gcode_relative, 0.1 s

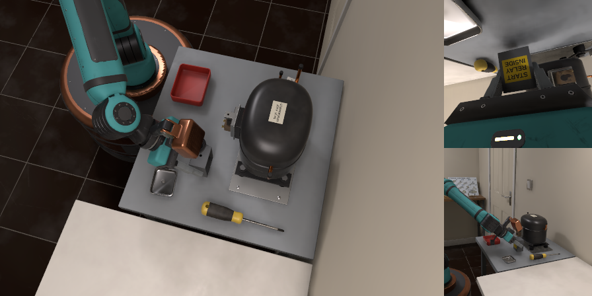R 646 -238 63, 71 30 -64, -39 92 0, 55. Camera 876 -419 864, -24 27 -93, 79 61 -3

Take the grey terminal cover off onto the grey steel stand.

G91 G1 X0.0 Y0.0 Z-8.0 A0.0 B0.0 C0.0 S45.3
